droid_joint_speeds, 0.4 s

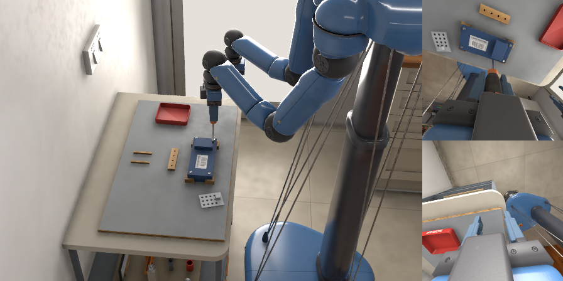R joints 46 -4 100 0 -96 49, 310 -453 101, 0 0 -100, -100 9 0, 50. L joints -49 19 92 0 -111 52, 384 -133 215, 0 0 -100, 6 -100 0, 33. Torso joints 828. Base. Camera 376 1392 1468, 1 -74 -67, -100 -1 0

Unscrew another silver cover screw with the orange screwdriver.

[0.00, 0.00, 0.00, 0.00, 0.00, 0.00, 0.47, 0.16, -0.17, 0.25, -0.01, -0.09, -2.06, 1.00, 0.000, 0.000, 0.000, 0.000]
